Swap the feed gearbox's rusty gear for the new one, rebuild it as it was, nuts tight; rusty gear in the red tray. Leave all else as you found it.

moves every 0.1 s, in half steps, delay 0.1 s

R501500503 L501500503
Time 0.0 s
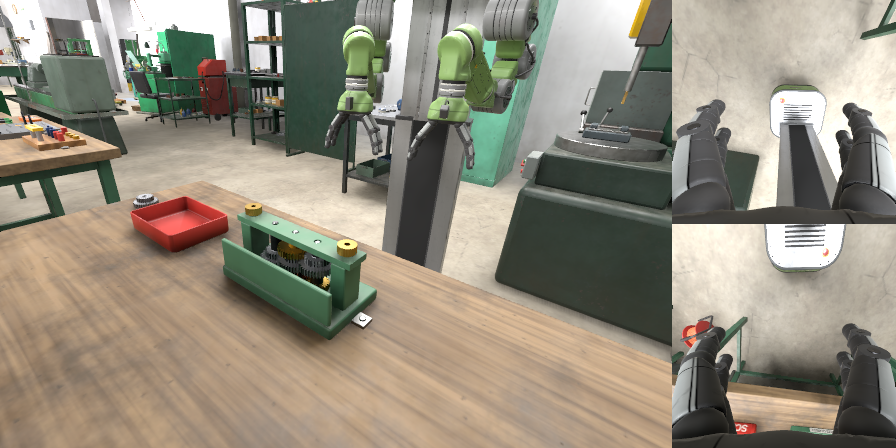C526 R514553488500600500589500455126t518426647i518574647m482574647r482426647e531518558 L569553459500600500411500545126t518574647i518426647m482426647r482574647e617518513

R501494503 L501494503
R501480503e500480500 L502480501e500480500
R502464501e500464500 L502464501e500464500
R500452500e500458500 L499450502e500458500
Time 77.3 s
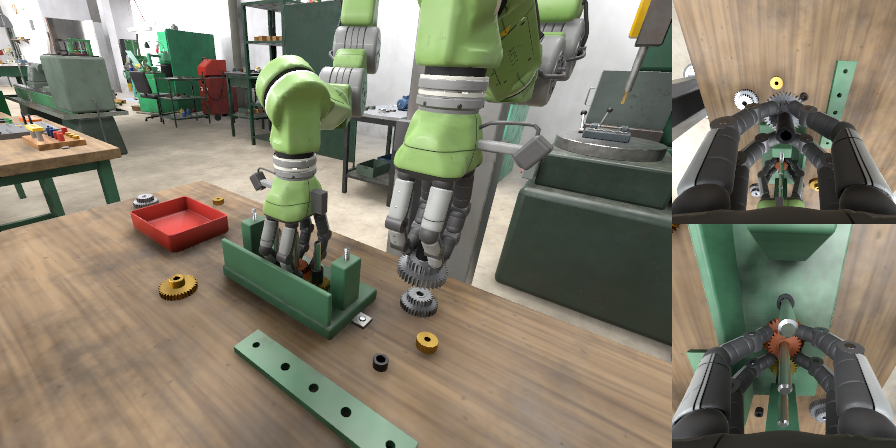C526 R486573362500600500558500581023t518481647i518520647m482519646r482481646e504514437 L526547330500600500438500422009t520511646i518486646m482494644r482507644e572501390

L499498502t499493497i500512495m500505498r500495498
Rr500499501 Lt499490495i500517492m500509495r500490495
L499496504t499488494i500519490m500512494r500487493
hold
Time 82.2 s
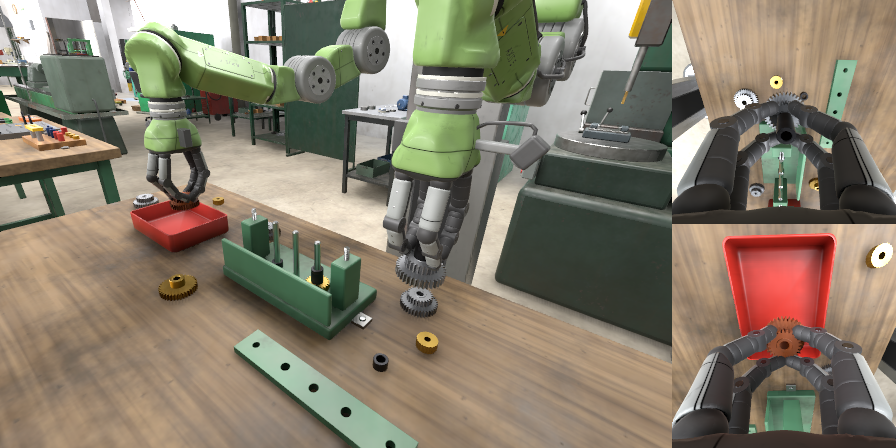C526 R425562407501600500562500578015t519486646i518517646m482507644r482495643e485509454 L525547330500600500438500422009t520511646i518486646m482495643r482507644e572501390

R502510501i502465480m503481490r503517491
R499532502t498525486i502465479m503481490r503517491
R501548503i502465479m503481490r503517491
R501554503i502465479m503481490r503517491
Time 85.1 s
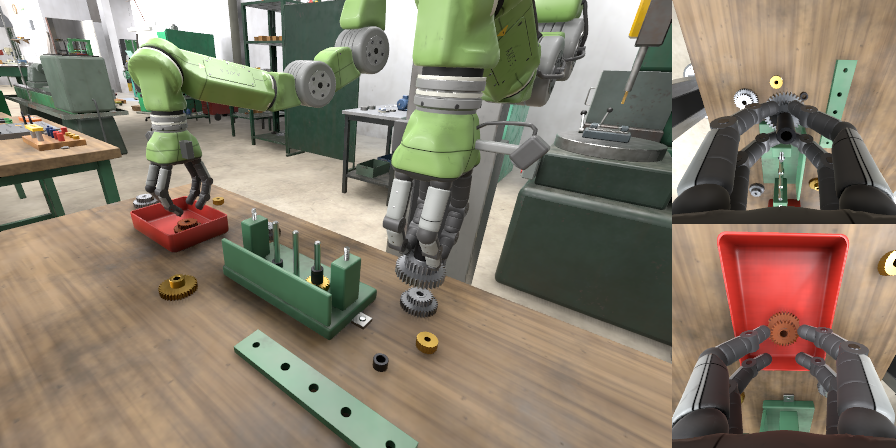C526 R423564409500600500559500581028t519478646i518522646m482522647r482477647e485510455 L525547330500600500438500422009t520511646i518486646m482495643r482507644e572501390

R439474558r500501500
R426490568
R423498571500502500500
R425502572
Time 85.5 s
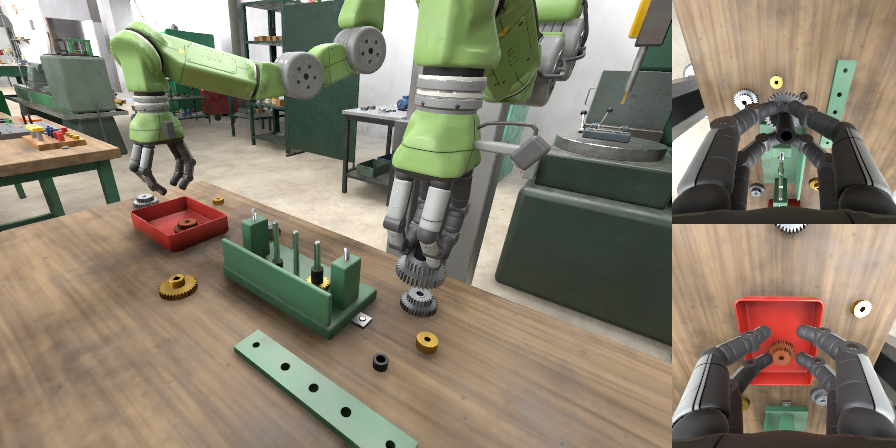C526 R407561422500600499560500580028t519478646i518522646m482522647r482478647e476506457 L525547330500600500438500422009t520511646i518486646m482495643r482507644e572501390

R424504574502502501500
R428510571
R428514569501502503500
R436524561
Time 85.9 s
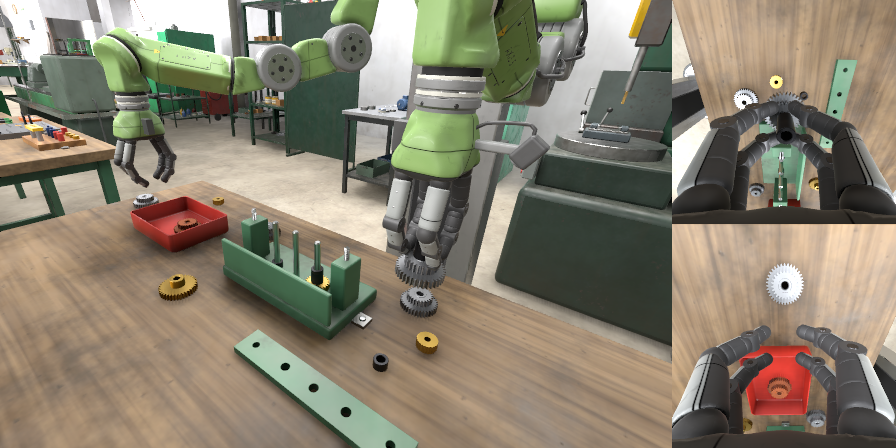C526 R391564438501600500561499579028t519478646i518522646m482522647r482478647e464503461 L525547330500600500438500422009t520511646i518486646m482495643r482507644e572501390

R448534551
R471532531499502502500
R489522511
R501510503
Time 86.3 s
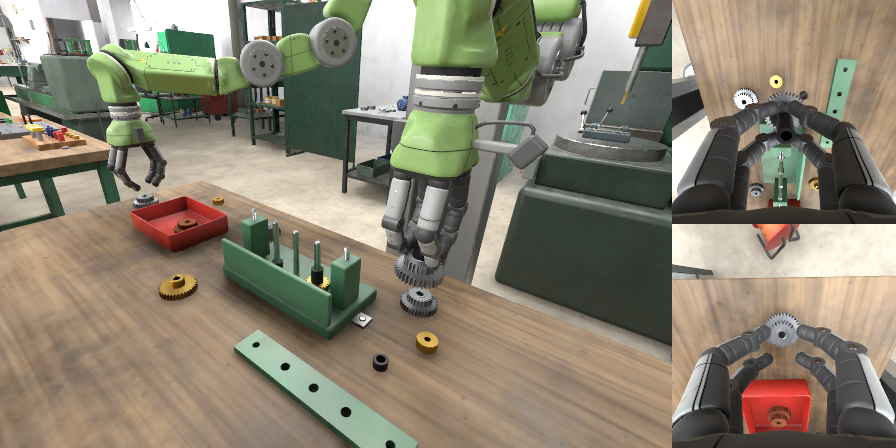C526 R382571445501600500562500578028t519478646i518522646m482522647r482478647e457502463 L525547331500600500438500422009t520511646i518486646m482495643r482507644e572501390

R504502500
hold
hold
R503510499m500499500r500501500
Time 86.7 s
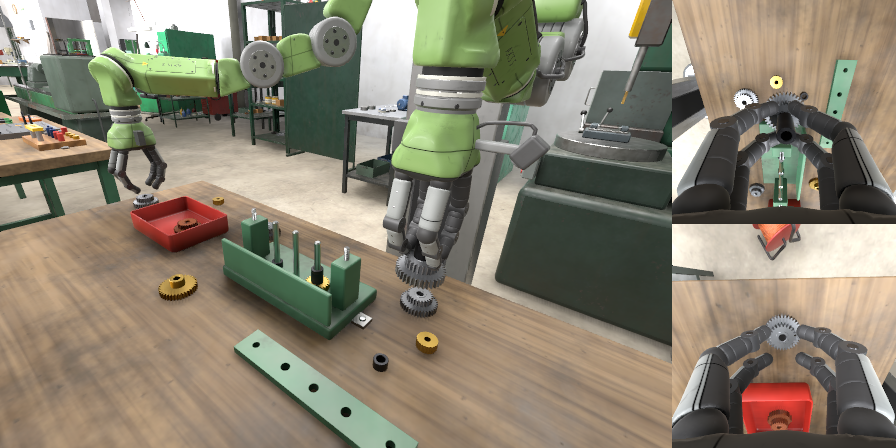C526 R383571445500600500562500578028t519478646i518522646m482522647r482478647e458502463 L525547330500600500438500422009t520511646i518486646m482495643r482507644e572501390

R501520496t500502500i500497499m500496499r500504499
R503518497t500510497i500485495m500485495r500515495
R503512499t500501500i500498500m500498500r500502500
R502510501t500508497i500488496m500488496r500512496
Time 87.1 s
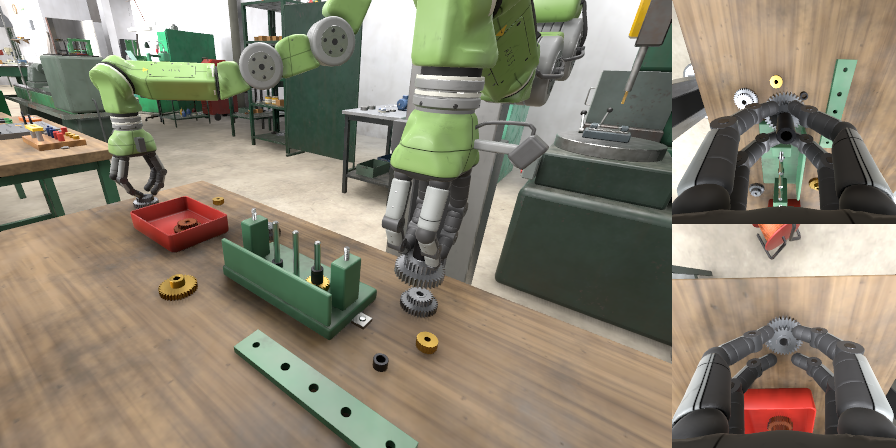C526 R382576444500600500562500578013t519484645i518514644m482513644r482487644e457503463 L525547330500600500438500422009t520511646i518486646m482495643r482507644e572501390

R502510501t500496502i500506503m500507503r500494503
R504510501t500497502r500494502
R504512501i500508503m500509503r500492503
Rr500495501
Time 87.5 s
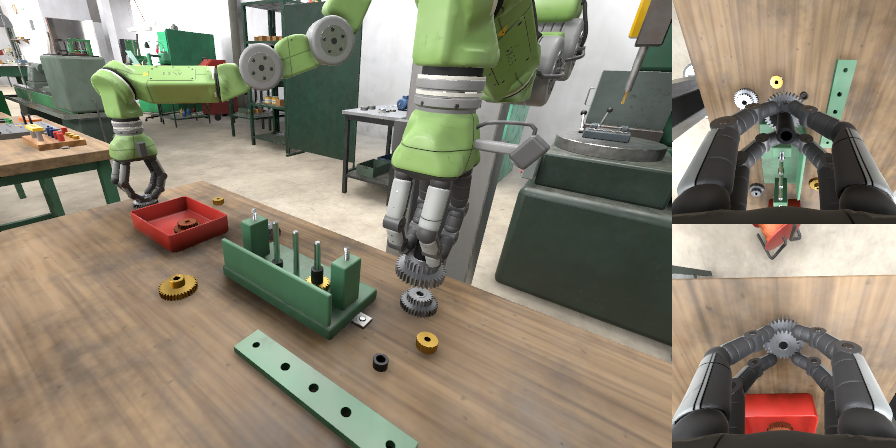C526 R382578444500600500562500578021t519481647i518519647m482518647r482482647e457504462 L525547330500600500438500422009t520511646i518486646m482495643r482507644e572501390

Ri500501500m500501500r500498500
Ri500501500m500501500r500499500
hold
Rt500503500i500498500m500498500r500503500
Rt500505500i500495500m500495500r500505500
Rt500506500r500505500
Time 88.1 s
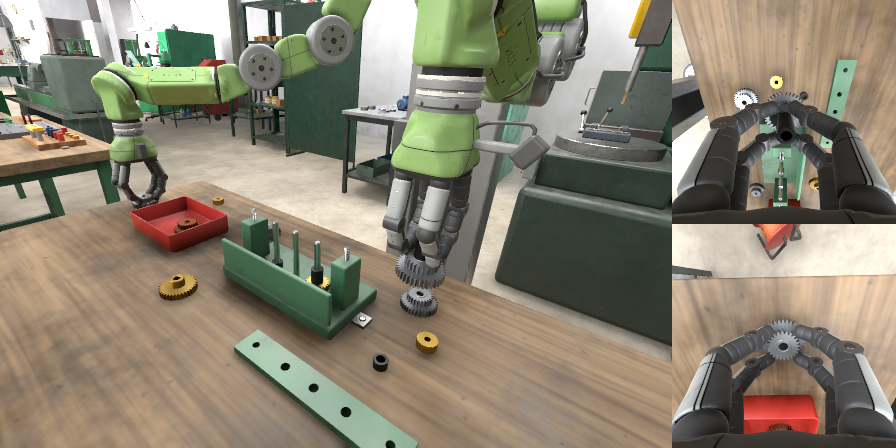C526 R382578444500600500562500578018t519483647i518518647m482517647r482482647e457504462 L525547330500600500438500422009t520511646i518486646m482495643r482507644e572501390

Ri500495500m500495500r500505500
Rt500503498i500495498m500495498r500505498
Rt500510496i500485494m500485494r500514494
Rt500516492i500477489m500477489r500523489
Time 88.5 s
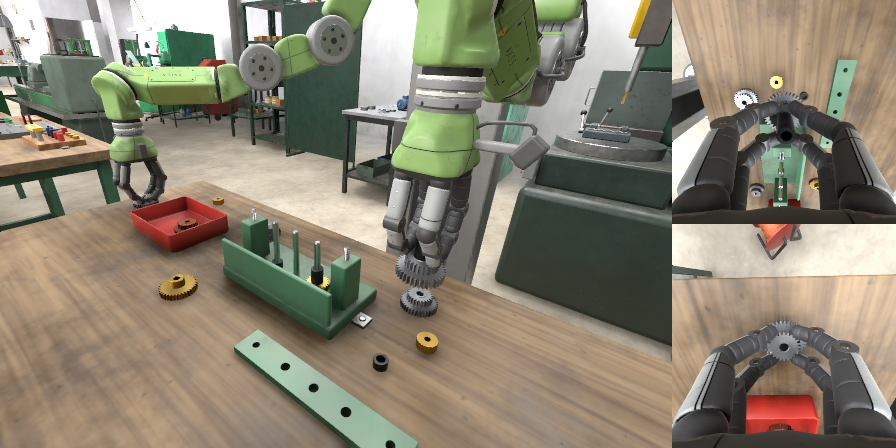C526 R382578444500600500562500578012t519486646i518514646m482514646r482486646e457504462 L525547330500600500438500422009t520511646i518486646m482495643r482507644e572501390

Rt499517492i500476488m500476488r500524488
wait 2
R502496501
R502494501
R502492501
R502488501
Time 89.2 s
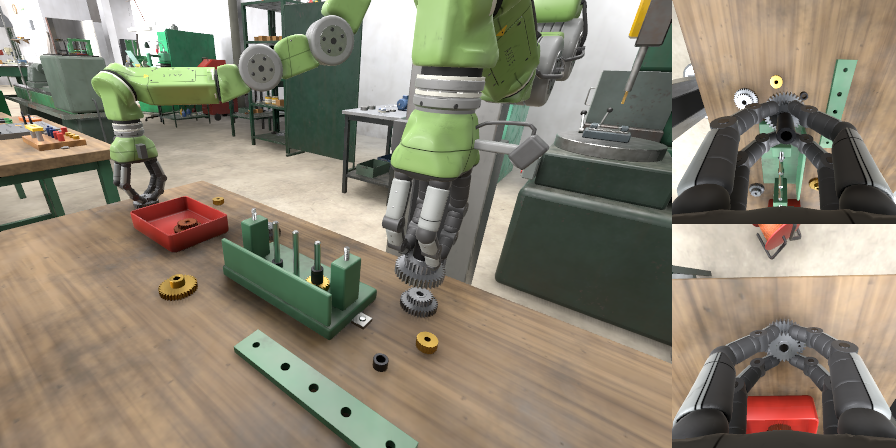C526 R382578444500600500562500578009t519488645i518513645m482513645r482487645e457504463 L525547330500600500438500422009t520511646i518486646m482495643r482507644e572501390

R504478501
R504456500
R505432498
R514416492
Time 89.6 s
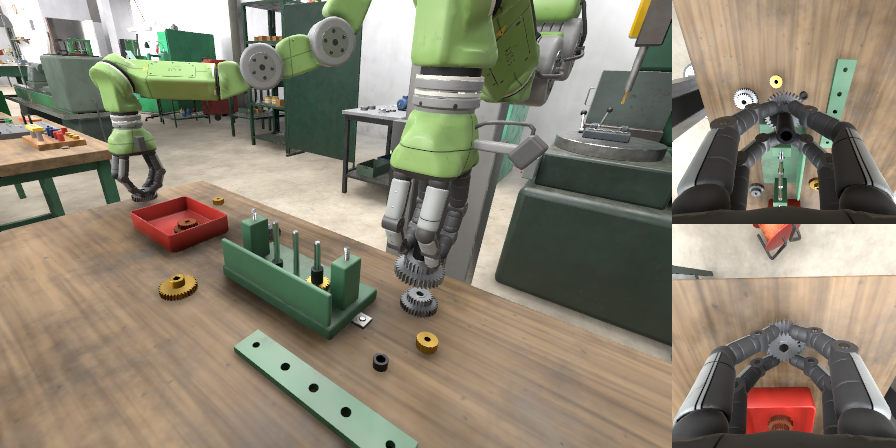C526 R383570444500600500562500578009t519488645i518513645m482513645r482487645e458502463 L525547330500600500438500422009t520511646i518486646m482495643r482507644e572501390

R525414484
R539418470
R555430457
R570444448
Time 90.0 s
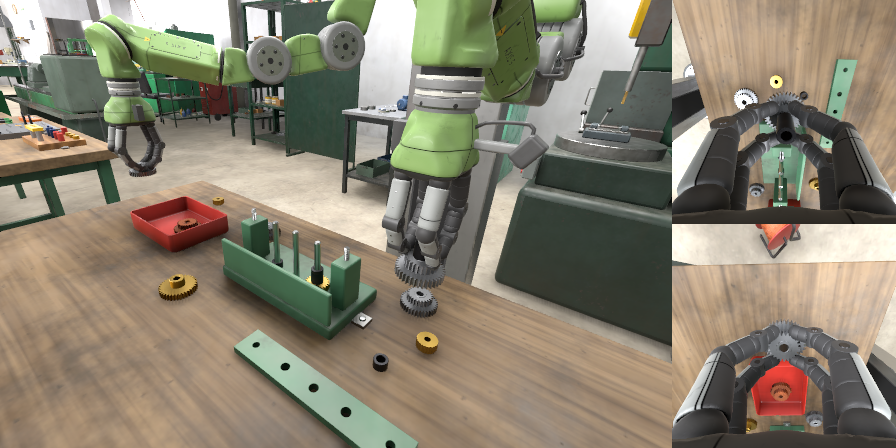C526 R390553438499600500562501578009t519488645i518513645m482513645r482487645e464499461 L525547330500600500438500422009t520511646i518486646m482495643r482507644e572501390

R579458441
R586472435
R588482433
R588490433501500498500
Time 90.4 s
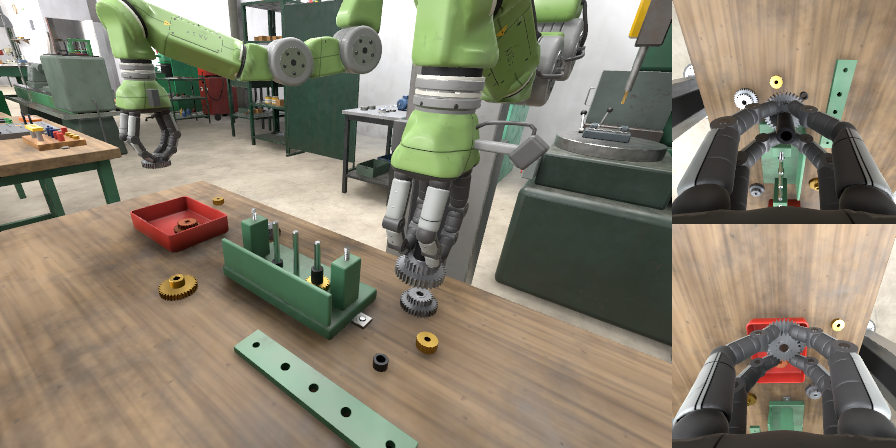C526 R408547424499600500562501578009t519488645i518513645m482513645r482487645e476501458 L525547330500600500438500422009t520511646i518486646m482495643r482507644e572501390

R589494432
R588496433
R588498433e538504485
R588498433e534504485
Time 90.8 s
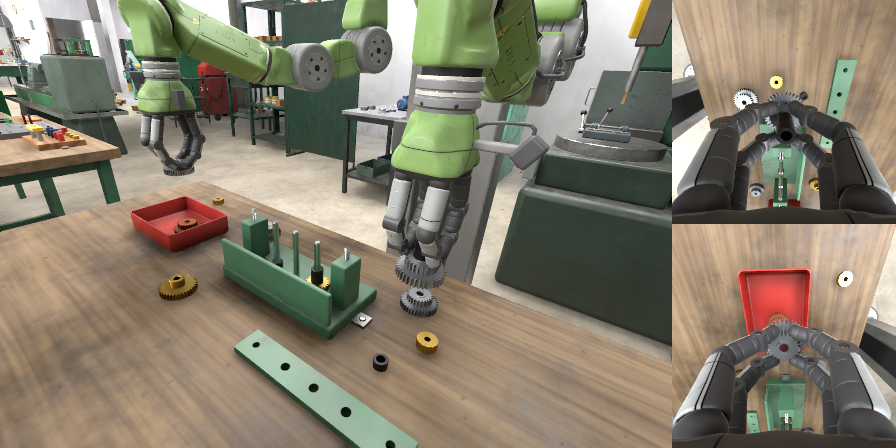C526 R426547409500600500562500578009t519488645i518513645m482513645r482487645e486503455 L525547330500600500438500422009t520511646i518486646m482495643r482507644e572501390

R586498433e530504484
R588498433e528504483
R587496435e525504480
R585496436e524502477
